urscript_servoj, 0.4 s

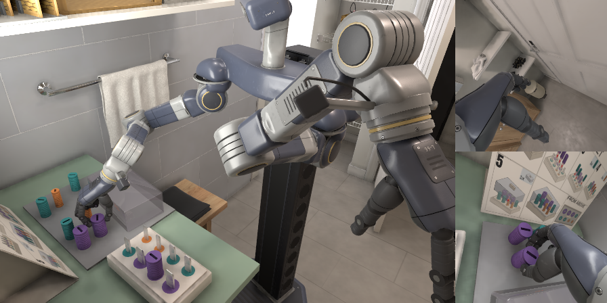R joints 41 64 -82 101 30 -90 72, 536 -175 63, 0 0 -100, 94 -34 0, 33, tips 15 22 125, 24 71 125, 6 70 125, -10 40 66, -21 39 59. L joints 9 113 46 61 -90 -101 -4, 420 546 455, -1 0 -100, -26 -97 0, 96, tips 15 12 123, 21 -106 124, 4 -106 125, -13 -107 122, -28 -104 102. Torso joints 576. Base. Camera 725 605 736, -57 -64 -51, -76 65 3
servoj([0.7140, 1.1253, -1.4384, 1.7545, 0.5251, -1.5782, 1.2509]) # right
rq_move(167) # right
set_thumb([0.015, 0.022, 0.125]) # right
set_index([0.024, 0.071, 0.125]) # right
set_middle([0.006, 0.070, 0.125]) # right
set_ring([-0.010, 0.040, 0.066]) # right
set_little([-0.021, 0.039, 0.059]) # right
servoj([0.1543, 1.9696, 0.8038, 1.0692, -1.5631, -1.7692, -0.0744]) # left
rq_move(0) # left
set_thumb([0.015, 0.012, 0.123]) # left
set_index([0.021, -0.106, 0.124]) # left
set_middle([0.004, -0.106, 0.125]) # left
set_ring([-0.013, -0.107, 0.122]) # left
set_little([-0.028, -0.104, 0.102]) # left
set_torso([0.576])
set_base([0.000, 0.000, 0.0000])

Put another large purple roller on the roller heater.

rq_move(216) # right
set_thumb([0.018, 0.058, 0.112]) # right
set_index([0.022, 0.052, 0.120]) # right
set_middle([0.006, 0.053, 0.118]) # right
set_ring([-0.010, 0.040, 0.061]) # right
set_little([-0.020, 0.039, 0.056]) # right
